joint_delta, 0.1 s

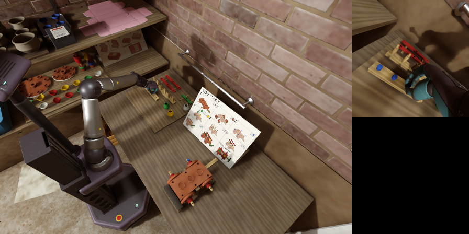R joints -45 34 -17 88 -20 29 48, 586 284 848, 0 0 -100, 100 1 0, 5, tips 15 37 124, 24 58 125, 6 57 125, -10 40 60, -21 40 55. Torso joints 524. Base. Camera 169 -610 1865, 34 48 -81, 81 -58 -1

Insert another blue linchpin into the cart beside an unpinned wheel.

R501500500499500501499495t501512496i499495498m500496498r500501498l500500498 B500500500
